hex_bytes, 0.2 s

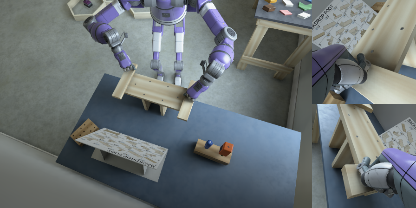R -242 1013 693, 0 100 -1, 48 -1 -88, 0, tips 40 83 86, 20 44 64, 6 39 63, -10 38 59. L 121 1015 493, 0 100 -1, 83 1 56, 0, tips 39 -81 85, 21 -43 64, 5 -40 64, -10 -38 59. Base. Camera 1194, -7 91 41, 100 8 0

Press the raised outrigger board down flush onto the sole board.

80580286C800800800FFF7FA7D38138008008008008008008008008007FF7FA843800800800FFF7F37FD7F4800800800800800800800800800800800800
